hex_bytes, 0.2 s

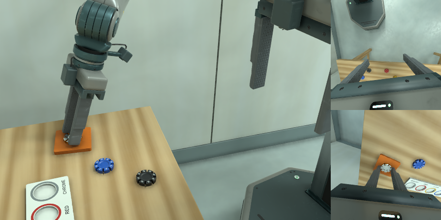R -212 503 673, -30 94 -16, 47 0 -88, 39. L 182 296 477, 0 100 0, 47 0 -88, 128. Camera 1347, 0 55 84, 100 1 0

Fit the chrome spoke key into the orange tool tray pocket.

7F77FC8058008008008BF800800800800800800000
